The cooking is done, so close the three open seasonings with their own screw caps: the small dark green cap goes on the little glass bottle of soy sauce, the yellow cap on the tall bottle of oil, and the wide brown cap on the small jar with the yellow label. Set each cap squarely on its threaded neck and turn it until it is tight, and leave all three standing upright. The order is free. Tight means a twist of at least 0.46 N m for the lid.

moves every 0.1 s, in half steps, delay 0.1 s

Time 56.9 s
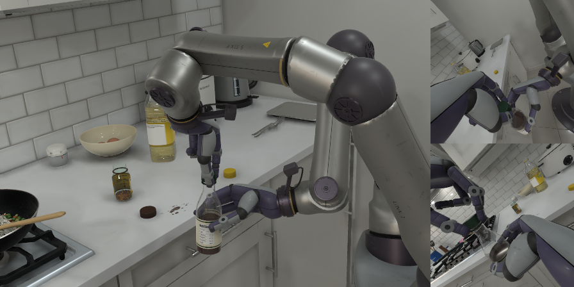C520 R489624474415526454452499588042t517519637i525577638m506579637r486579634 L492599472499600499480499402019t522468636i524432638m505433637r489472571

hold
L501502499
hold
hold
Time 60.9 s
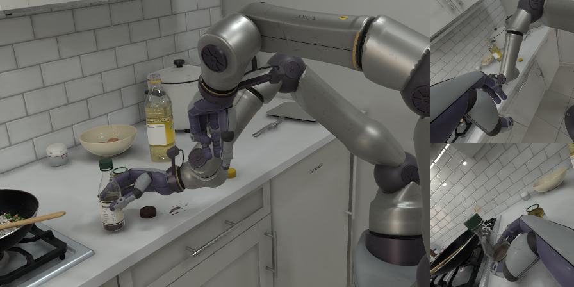C520 R430630514421532448444499583042t516519637i525577638m505579638r486579634 L498586462499600499537500407040t517477636i525420638m505420638r489469588

Ri499483495r499495499
R501502499i499483495r499495499
Ri499483495r499495499
Ri499483495r499495499
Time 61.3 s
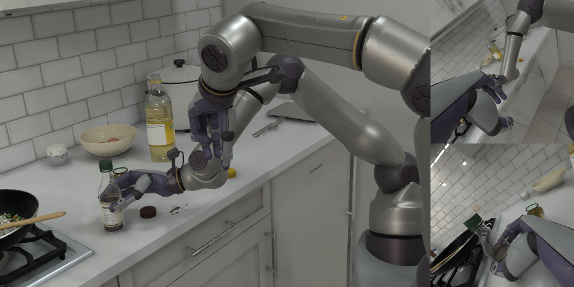C520 R430631514421532448445499583042t517520637i525577638m506580638r486579634 L498586462499600499537500407040t517477636i525420638m505420638r489469588

Rt501518496i500491498m500494498r500497500
Rt500499500i500499500m500499500r500499500
Ri500501500m500501500r500501500
R500502500t500499500i500501500m500502500r500502500
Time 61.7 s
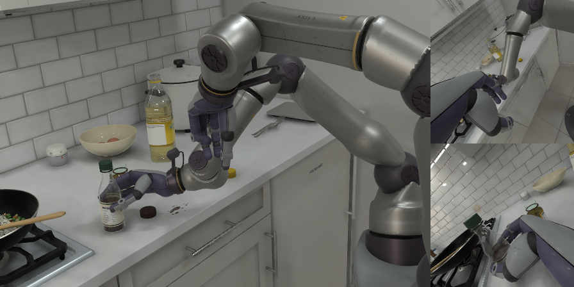C520 R430631514421532448445499583045t517518637i525578638m505580638r486579634 L498586462499600499537500407040t517477636i525420638m506420638r489469588

Rt500499500i500502500m500502500r500503500
Rt500498500i500502500m500503500r500503500
Rt500494500i501510500m500508500r499509500
Rt500490500i501514500m500513500r499513499
